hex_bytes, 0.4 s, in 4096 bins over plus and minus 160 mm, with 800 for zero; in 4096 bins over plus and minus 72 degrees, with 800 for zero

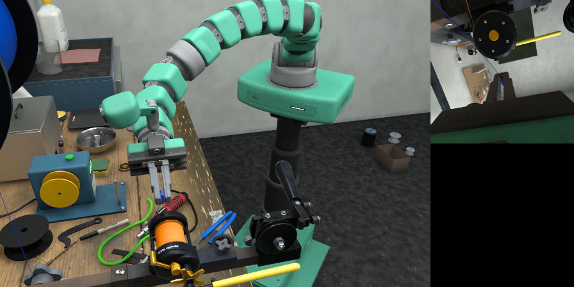R -94 426 507, 21 25 -95, 98 -1 21, 7. Camera 736, 0 53 85, 100 0 0

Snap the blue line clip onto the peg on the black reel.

87A7EC818800800800FFB
